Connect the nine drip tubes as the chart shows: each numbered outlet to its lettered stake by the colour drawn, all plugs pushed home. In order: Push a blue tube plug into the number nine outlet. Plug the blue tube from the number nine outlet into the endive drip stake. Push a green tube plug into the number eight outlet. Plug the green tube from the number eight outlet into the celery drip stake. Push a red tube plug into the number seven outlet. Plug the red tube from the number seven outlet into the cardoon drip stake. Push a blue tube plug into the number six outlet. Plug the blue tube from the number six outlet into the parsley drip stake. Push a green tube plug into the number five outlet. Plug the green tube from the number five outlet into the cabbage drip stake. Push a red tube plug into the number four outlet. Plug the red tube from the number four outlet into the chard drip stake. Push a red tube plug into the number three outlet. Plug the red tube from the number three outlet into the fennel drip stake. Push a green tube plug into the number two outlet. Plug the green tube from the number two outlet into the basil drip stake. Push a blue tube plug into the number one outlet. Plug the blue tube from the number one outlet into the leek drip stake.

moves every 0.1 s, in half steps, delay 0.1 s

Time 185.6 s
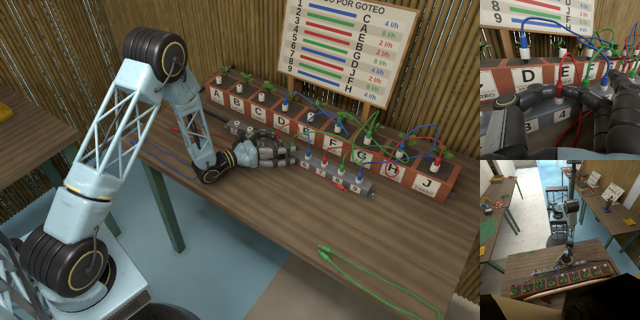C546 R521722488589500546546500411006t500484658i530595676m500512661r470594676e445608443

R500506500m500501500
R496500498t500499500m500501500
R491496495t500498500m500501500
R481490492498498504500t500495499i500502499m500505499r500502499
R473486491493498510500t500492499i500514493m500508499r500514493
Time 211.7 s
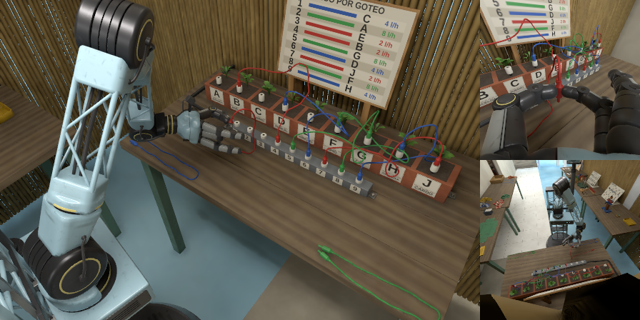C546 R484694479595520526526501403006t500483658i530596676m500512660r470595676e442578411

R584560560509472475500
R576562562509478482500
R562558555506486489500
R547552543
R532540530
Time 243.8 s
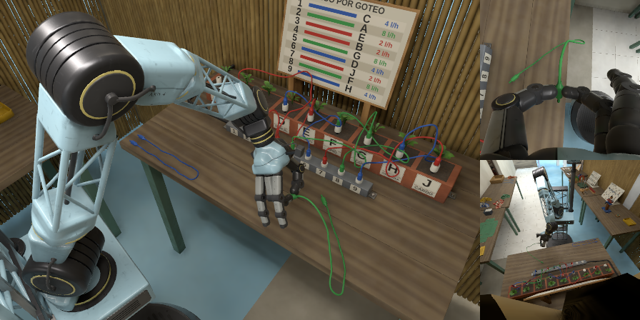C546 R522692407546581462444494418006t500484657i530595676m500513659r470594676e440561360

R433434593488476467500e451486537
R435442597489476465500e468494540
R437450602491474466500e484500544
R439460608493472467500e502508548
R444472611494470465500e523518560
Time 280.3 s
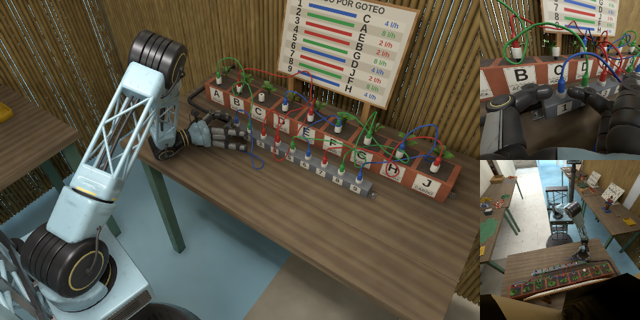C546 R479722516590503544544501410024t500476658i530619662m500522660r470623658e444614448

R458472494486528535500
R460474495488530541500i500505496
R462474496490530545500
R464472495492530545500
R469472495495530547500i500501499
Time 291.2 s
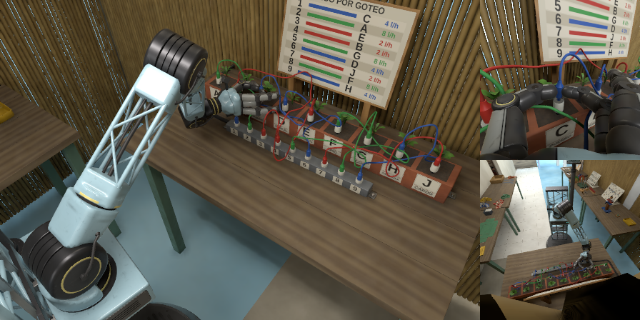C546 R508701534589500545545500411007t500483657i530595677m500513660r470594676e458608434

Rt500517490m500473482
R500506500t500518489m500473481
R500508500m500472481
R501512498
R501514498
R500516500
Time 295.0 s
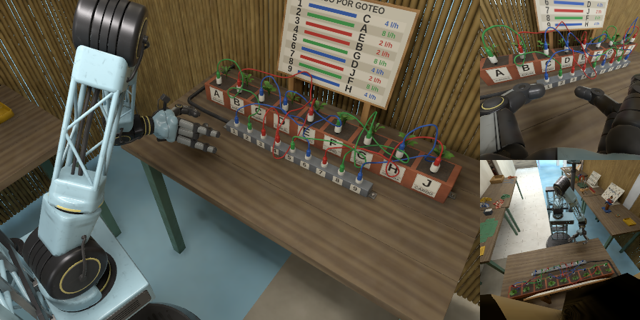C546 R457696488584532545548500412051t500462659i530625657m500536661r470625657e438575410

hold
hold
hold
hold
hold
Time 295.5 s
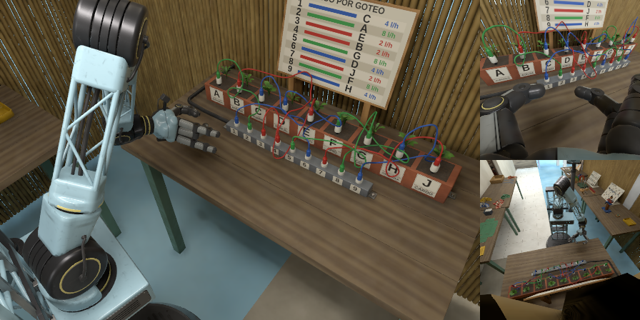C546 R457696488584532545548500412051t500462659i530625657m500536661r470625657e438575410

hold
hold
hold
hold
hold
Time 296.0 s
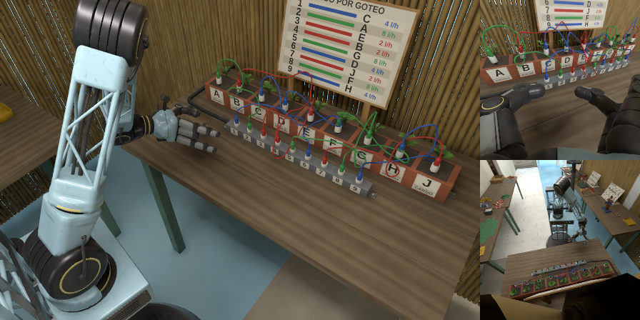C546 R457696488583532545548500412051t500462659i530625657m500536661r470625657e438575410

done
